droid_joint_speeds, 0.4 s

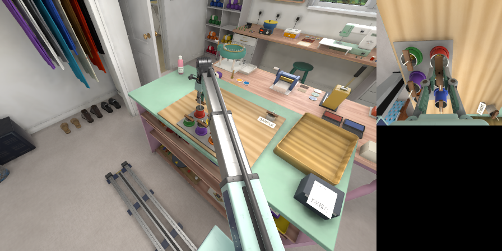R joints -51 100 215 215 0 -100 141, 605 678 150, 0 0 -100, 100 0 0, 18. Torso joints 690. Base. Camera 13 225 724, 49 47 -74, 69 -73 0

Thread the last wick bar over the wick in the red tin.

[0.00, -0.01, -0.001, -0.001, 0.00, 0.01, 0.00, 0.90, 0.000, 0.000, 0.000, 0.000]
